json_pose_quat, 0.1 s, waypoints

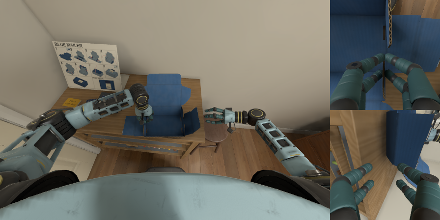R 432 -251 859, 25 88 -39, 0 41 91, 45, tips 19 -31 131, 19 31 131, -19 30 131, -19 -30 131. L 422 109 848, 0 1 -100, -1 100 1, 0, tips 19 6 130, 19 -7 130, -19 -10 131, -19 6 131. Base. Head 0 58. Camera 122 -1 1425, 53 0 -85, 0 -100 0
{"right": {"position": [0.432, -0.251, 0.859], "rotation": [0.106, 0.067, 0.832, 0.540], "gripper": 0.045, "thumb": [0.019, -0.031, 0.131], "index": [0.019, 0.031, 0.131], "middle": [-0.019, 0.030, 0.131], "ring": [-0.019, -0.030, 0.131]}, "left": {"position": [0.422, 0.109, 0.848], "rotation": [0.002, 0.006, -1.000, -0.005], "gripper": 0.000, "thumb": [0.019, 0.006, 0.130], "index": [0.019, -0.007, 0.130], "middle": [-0.019, -0.010, 0.131], "ring": [-0.019, 0.006, 0.131]}, "base": [0.000, 0.000, 0.000], "head": [0.000, 1.012]}

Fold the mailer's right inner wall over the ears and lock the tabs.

{"right": {"position": [0.431, -0.251, 0.859], "rotation": [0.105, 0.066, 0.831, 0.542], "index": [0.019, 0.030, 0.132], "ring": [-0.019, -0.031, 0.131]}, "left": {"thumb": [0.019, 0.005, 0.129], "index": [0.019, -0.003, 0.129], "middle": [-0.019, -0.005, 0.129], "ring": [-0.019, 0.001, 0.128]}, "base": [0.000, 0.000, 0.001], "head": [0.003, 1.011]}
